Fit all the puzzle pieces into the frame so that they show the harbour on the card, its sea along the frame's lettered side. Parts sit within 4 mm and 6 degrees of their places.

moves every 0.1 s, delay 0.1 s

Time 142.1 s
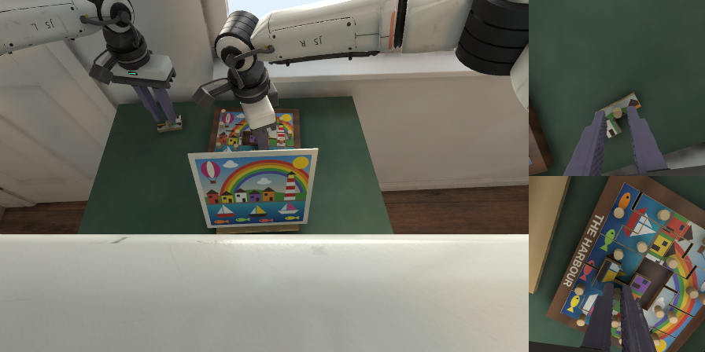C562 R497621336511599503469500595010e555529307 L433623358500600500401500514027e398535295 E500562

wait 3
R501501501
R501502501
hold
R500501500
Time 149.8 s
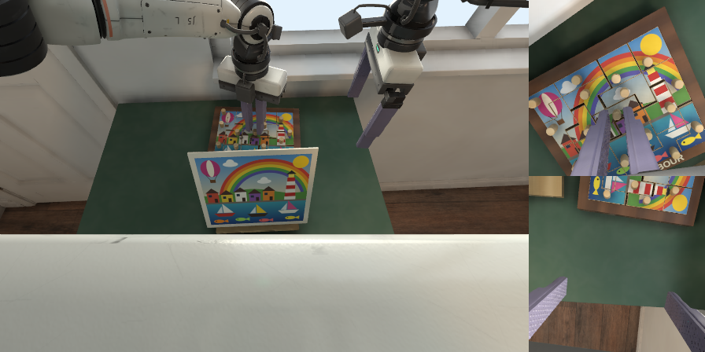C562 R548600338500600500502500600128e605518291 L491619348500600499593500464018e433529306 E500562

L478486499500500500540
L468484499500500500540
L458480499500500500540
L451478498500500500540
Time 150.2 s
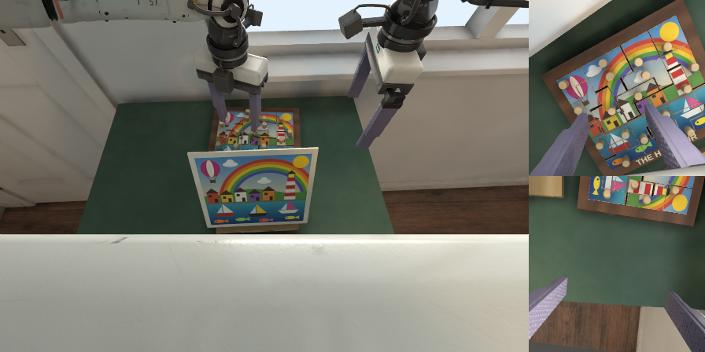C562 R548600338500600500502500600128e605518291 L480613347500600500593500464083e424525305 E500562

L450477498500500500534
L454479498
L464483498
L473488498
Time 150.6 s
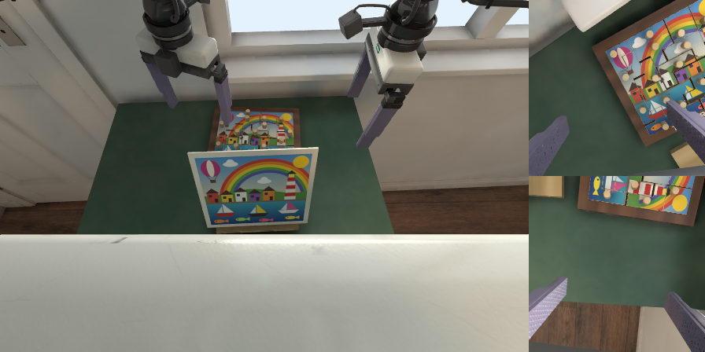C562 R548600338500600500502500600128e605518291 L459603346501600501593499464127e406519298 E500562

L483492499e490494493
L491496500e497494497
L496498500e499498499
L499500500500500501500e500501500
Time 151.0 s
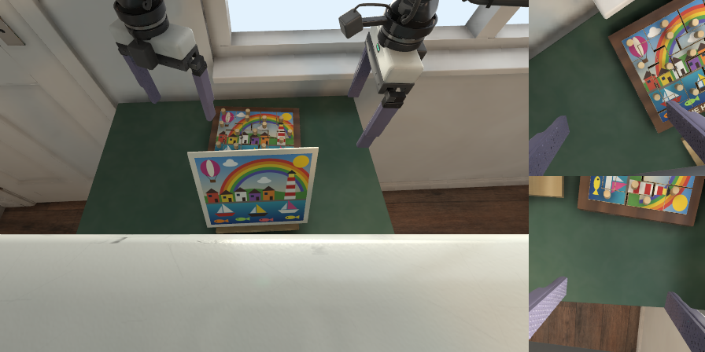C562 R548600338500600500502500600128e605518291 L453600346500600500593500464127e400516295 E500562

Le501499500
L500500500
hold
hold
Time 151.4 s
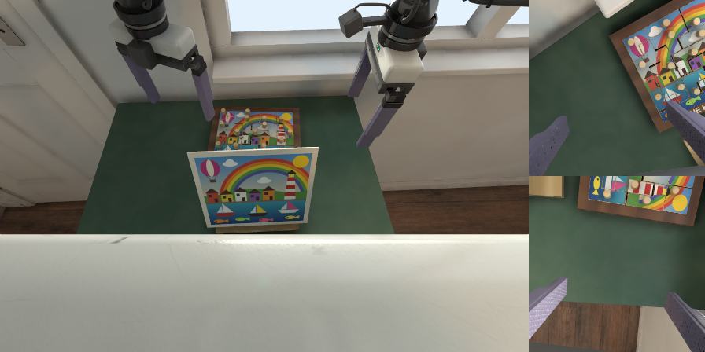C562 R548600338500600500502500600128e605518291 L452600346500600500593500464127e400516295 E500562

hold
hold
hold
hold
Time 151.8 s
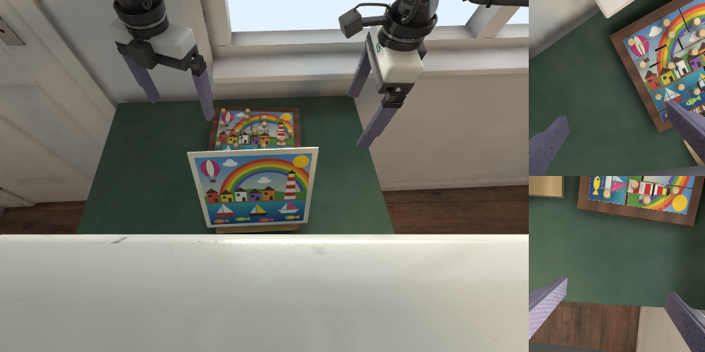C562 R548600338500600500502500600128e605518291 L452600346500600500593500464127e400516295 E500562

hold
hold
hold
hold
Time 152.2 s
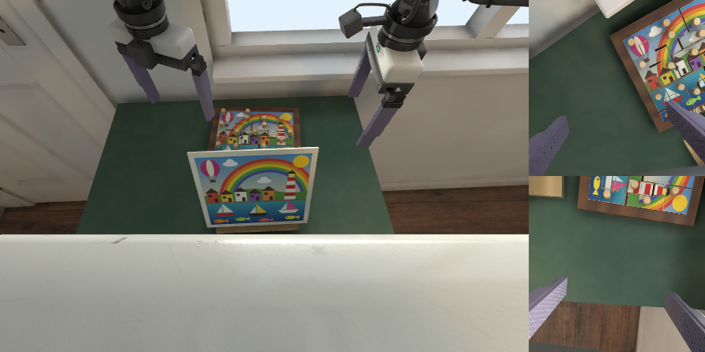C562 R548600338500600500502500600128e605518291 L452600346500600500593500464127e400516295 E500562

done
